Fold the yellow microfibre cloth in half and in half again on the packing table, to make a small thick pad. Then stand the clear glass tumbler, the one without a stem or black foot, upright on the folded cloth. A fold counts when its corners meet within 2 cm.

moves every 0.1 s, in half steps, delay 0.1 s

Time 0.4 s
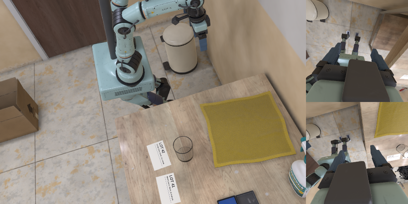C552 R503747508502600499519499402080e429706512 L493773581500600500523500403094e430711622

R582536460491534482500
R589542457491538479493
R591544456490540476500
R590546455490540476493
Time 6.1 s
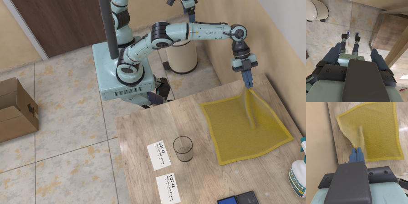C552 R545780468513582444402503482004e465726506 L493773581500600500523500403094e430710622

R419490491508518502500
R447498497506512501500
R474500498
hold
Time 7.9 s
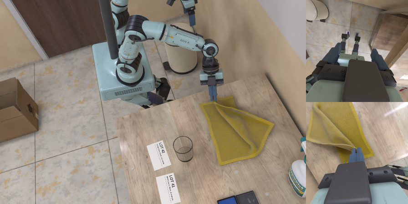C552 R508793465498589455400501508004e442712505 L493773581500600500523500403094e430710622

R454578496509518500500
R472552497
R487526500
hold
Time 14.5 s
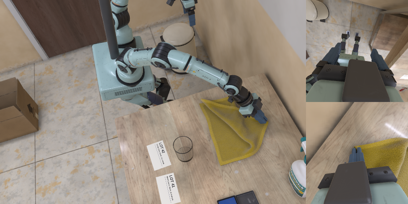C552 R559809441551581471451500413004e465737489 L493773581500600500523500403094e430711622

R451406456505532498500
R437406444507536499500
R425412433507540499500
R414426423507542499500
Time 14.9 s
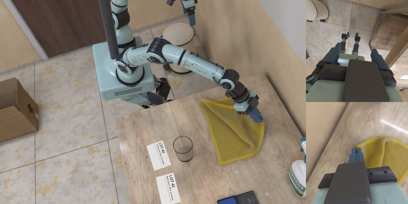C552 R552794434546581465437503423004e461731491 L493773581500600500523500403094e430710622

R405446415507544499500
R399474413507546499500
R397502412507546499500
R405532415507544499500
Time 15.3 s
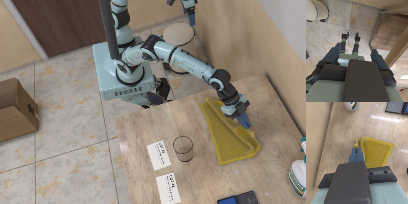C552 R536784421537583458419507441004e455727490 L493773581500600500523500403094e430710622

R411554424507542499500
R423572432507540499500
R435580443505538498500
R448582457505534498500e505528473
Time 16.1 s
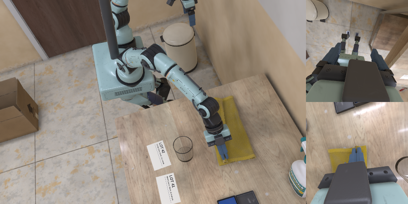C552 R513804401519586453402511481004e455733483 L493773581500600500523500403094e430711622

hold
hold
R498498499500500500536
R494496499
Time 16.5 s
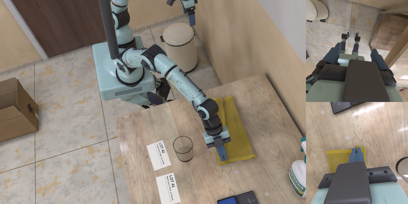C552 R512805400518586452402511482004e455734483 L493773581500600500523500403094e430711622

R489492499
R488488498
R488482498
R489476499
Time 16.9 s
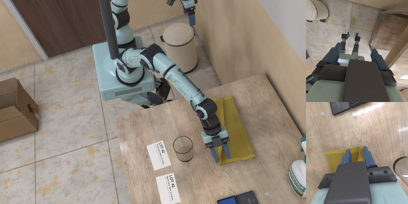C552 R511804400518586452402511482040e454733483 L493773581500600500523500403094e430711622

R494470503501494503500
R500470513502486505500
R504468531501474507500
R508470549500464509500
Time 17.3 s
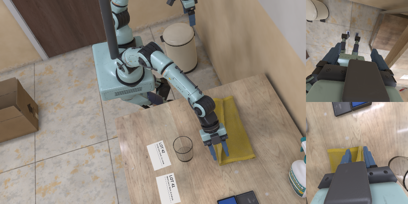C552 R510799401519586453403509478040e452730484 L493773581500600500523500403094e430711622

R507474563502458510500
R509480573501456512500
R508484574502456513500
R509488577502456513500
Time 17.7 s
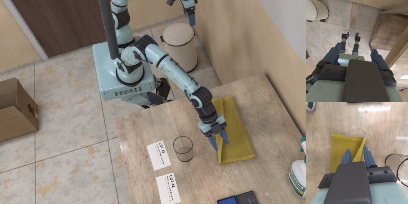C552 R511795412524588459411504455040e448724488 L493773581500600500523500403094e430711622

R509490577503456511500
R506494578502456510500
R506494578501456512500
R506496578501456512500
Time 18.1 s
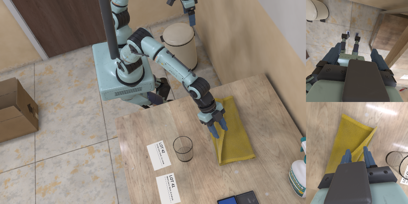C552 R512793425528590467426499433040e444719493 L493773581500600500523500403094e430711622

R508496579502456513500
R508500579502456513500
R507500581503456511500
R506502578502454510500
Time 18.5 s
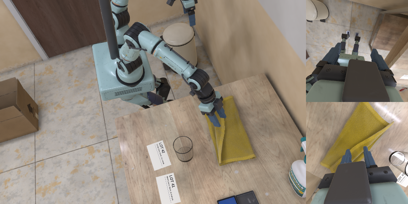C552 R514792439529592475446494416040e442715498 L493773581500600500523500403094e430711622

R504502577501454512500
R503502579502456513500
R503504579502456513500
R503504579502456513500
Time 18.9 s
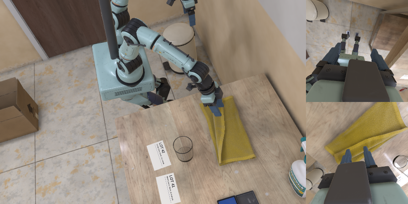C552 R514793452529594484471492405040e440713501 L493773581500600500523500403094e430711622

R502508578501456512500
R503508576501456512500
R499512574502458510500
R500512568502460510500
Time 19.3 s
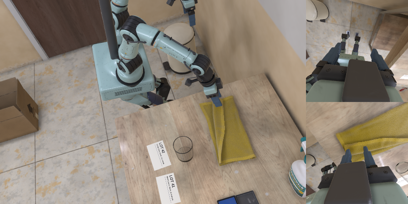C552 R515794465525596491497492400040e438711504 L493773581500600500523500403094e430711622

R499512554502468508500
R498510538502476505500
R498508521
hold
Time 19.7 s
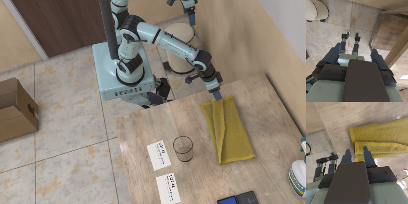C552 R515796474522597497516493402040e438711505 L493773581500600500523500403094e430711622

hold
hold
hold
R512504486503504504540
R527508471503508506540
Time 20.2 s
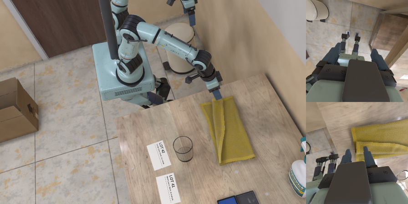C552 R515796475522597497517493402040e438711505 L493773581500600500523500403094e430711622

R549512447505516512540
R562516431508520515522
R563522429508522515500
R552528440507518513500
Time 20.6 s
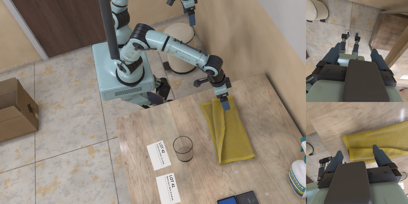C552 R523798466515599499509498400094e447717498 L493773581500600500523500403094e430711622

R531536460503512506500e543554462
R512544477501506503500
R495542488
R484536492
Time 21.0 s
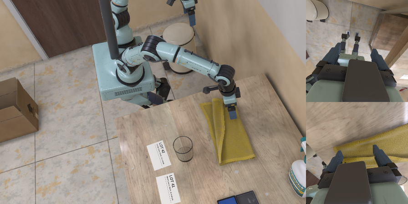C552 R528805459510599500502500400094e456728490 L493773581500600500523500403094e430711622

R474522493
R467510494
R459502492
R453500491
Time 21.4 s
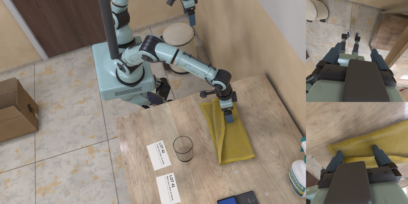C552 R523808458511599500502500400094e454727490 L493773581500600500523500403094e430711622

R445500489
R439500490
R438500490
R438500490
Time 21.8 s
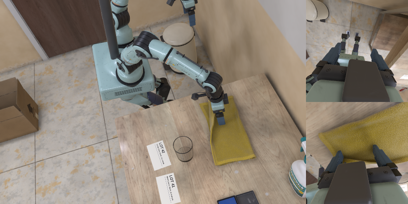C552 R514808456511599500502500400094e449722492 L493773581500600500523500403094e430711622

R438500490
R439500490
R442500490
R452500493
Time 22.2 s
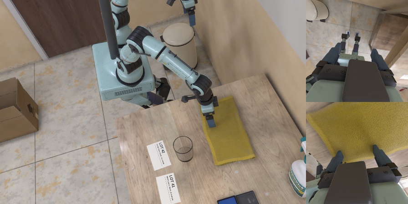C552 R503808455511599500502500400094e444718495 L493773581500600500523500403094e430711622

R467500494
hold
hold
hold
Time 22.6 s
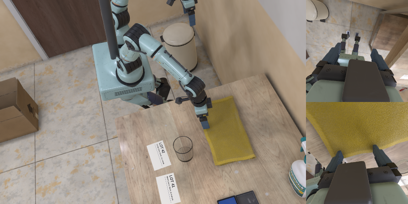C552 R498808453511599500502500400094e441716497 L493773581500600500523500403094e430711622

hold
R507480508498498499493
R515462519497494496500
R535444546497490494500
R551444570496486491493
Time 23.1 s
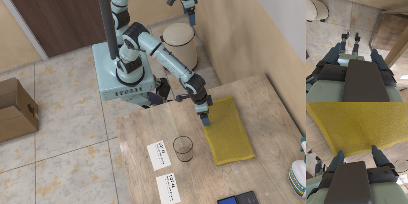C552 R500805455512599499504499400087e441715498 L493773581500600500523500403094e430711622

R567464592495484488500
R569494596495484488493
R559534581495486488500
R542562557496486491493
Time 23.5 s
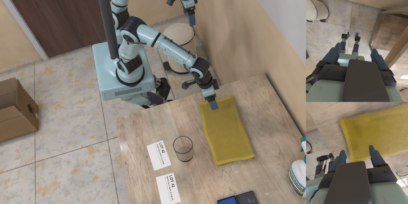C552 R510799470518598498512495401073e439712503 L493773581500600500523500403094e430711621

R523568530
R510554515497494496493
R503532504
R500514500500500500493
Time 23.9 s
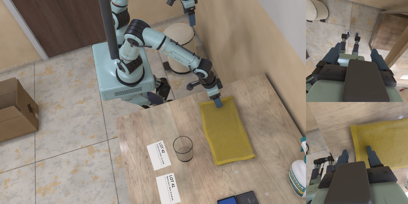C552 R514810476521598497518493402059e442714501 L493773581500600500523500403094e430711622

hold
R499504502502500501493
hold
R499504502502500501494
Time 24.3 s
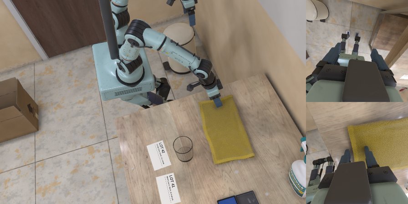C552 R515810475522598496518492402046e442714501 L493773581500600500523500403094e430711622

hold
hold
hold
R499504502502500501493
hold
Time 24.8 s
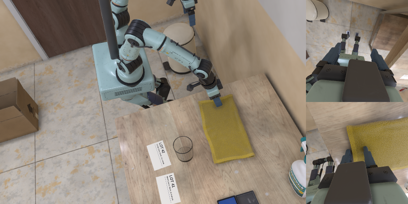C552 R515810475522598496517492402040e442714501 L493773581500600500523500403094e430711622

R499504502502500501493
hold
R499506502502500501493
hold
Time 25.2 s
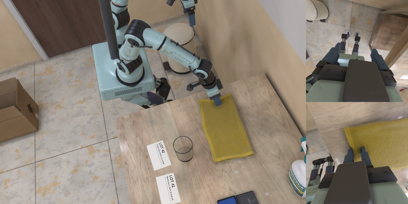C552 R515810475522598496518492402027e442714501 L493773581500600500523500403094e430711622

R497506501502500501493
hold
R499506502502500501494
hold
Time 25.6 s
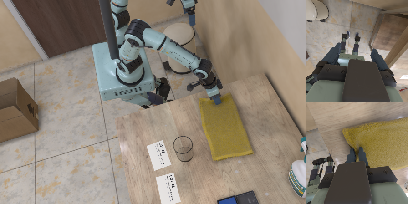C552 R515810475522598496518492402015e442714501 L493773581500600500523500403094e430711622

R499506502502502501496
hold
hold
hold
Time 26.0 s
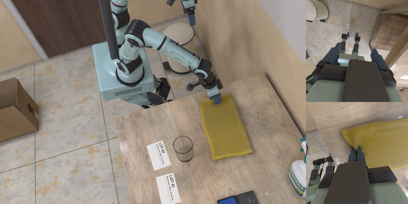C552 R515810475522598496517492402008e442714501 L493773581500600500523500403094e430711622

R499494497500500500497
R499472488497500501500
R501444476494500499500
R505420462490500497500
R508410447488500498500
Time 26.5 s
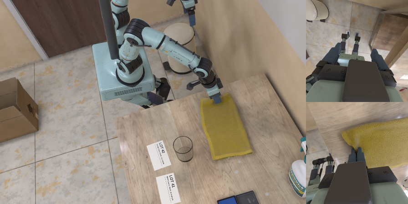C552 R515806474522597495517491402007e441713502 L493773581500600500523500403094e430711622

R509408432488500498500
R513414416488500498500
R514422401486500497500
R517438391485500499500
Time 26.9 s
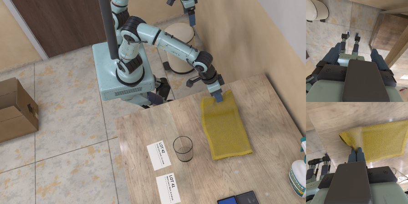C552 R516791463523596488517484403007e439712503 L493773581500600500523500403094e430711622

R517456382483500498500
R518480381483500498500
R515502381484500496500e527540449
R515526390484500496500e526544446
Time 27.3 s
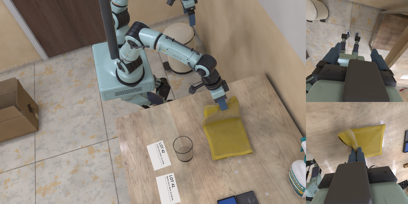C552 R519782444524595480517475405007e444716498 L493773581500600500523500403094e430711622

R514546401484500496500
R514560414484500496500
R511568429486500497500
R508570446488500498500
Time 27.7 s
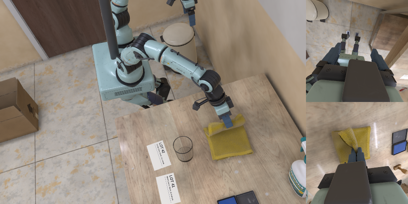C552 R522788426526592472517467407007e448724489 L493773581500600500523500403094e430711622

R505568460488500498500
R504554475
R502532488494500499500
hold
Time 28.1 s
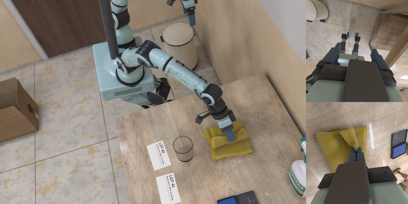C552 R523800418527590466516461410007e451729485 L493773581500600500523500403094e430711622

hold
hold
hold
R500498496500500500540
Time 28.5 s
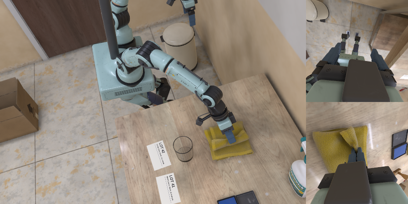C552 R523801418527589465516460410007e451729484 L493773581500600500523500403094e430711622

R502496492500500500540
R501490489500500500540
R501482489500500500540
R501470489500500500540
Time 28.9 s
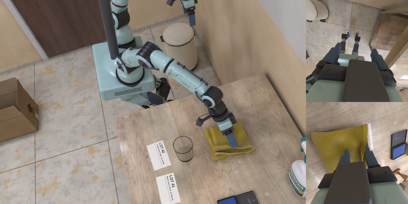C552 R523801416527590465516460410063e451730484 L493773581500600500523500403094e430711622

R501460494500502500516
R493452496504506497500
R482446500507510495500
R452440497514516494500
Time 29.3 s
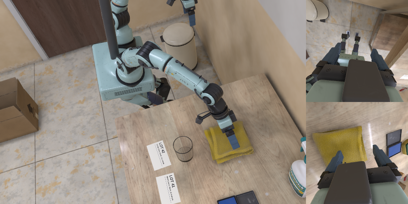C552 R523794415527590465514460409094e451729484 L493773581500600500523500403094e430711622

R424438498520520492500
R397440498523524492500
R386448498524526490500
R378458499524528490500
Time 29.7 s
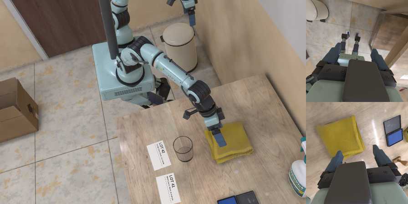C552 R509783415528592472501470404094e445724487 L493773581500600500523500403094e430711622

R375466497524528490500
R373476496525528491500
R371482495525526491500
R376492495524526490500
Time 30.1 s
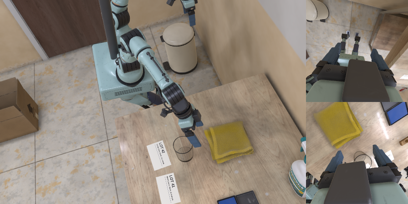C552 R488778414529594480484485403094e437717492 L493773581500600500523500403094e430711622

R386502494521524491500
R415516493517520493500
R448524495514514496500
R477520497508508498500
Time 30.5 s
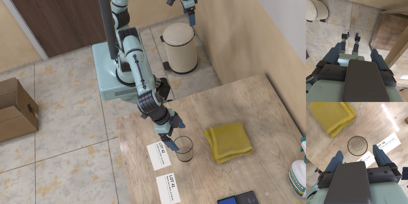C552 R470778413532594487470497405094e433715493 L493773581500600500523500403094e430711622

hold
R498504499
hold
hold
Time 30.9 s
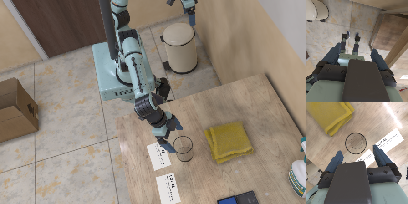C552 R468780413533594489468500405094e433715492 L493773581500600500523500403094e430711622

R500500500
R510498503500500500460
R529496509500498500460
R560496511499496497465
R589500511499494497500
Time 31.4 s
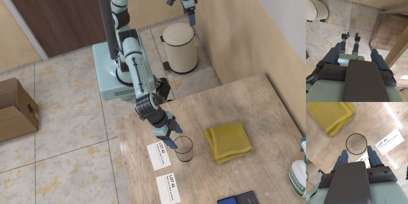C552 R470780413533594489468500405054e433715492 L493773581500600500523500403094e430711622

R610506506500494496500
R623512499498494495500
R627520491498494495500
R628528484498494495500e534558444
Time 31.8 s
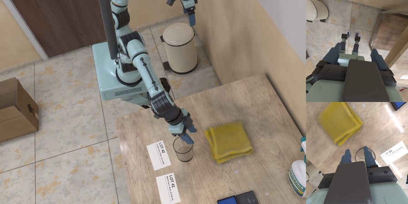C552 R486781415535593490471500404042e436718489 L493773581500600500523500403094e430711622

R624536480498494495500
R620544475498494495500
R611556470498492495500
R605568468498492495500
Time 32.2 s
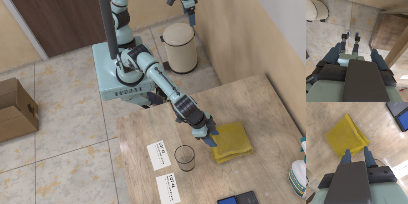C552 R508786411538592491475500403042e443730479 L493773581500600500523500403094e430711622

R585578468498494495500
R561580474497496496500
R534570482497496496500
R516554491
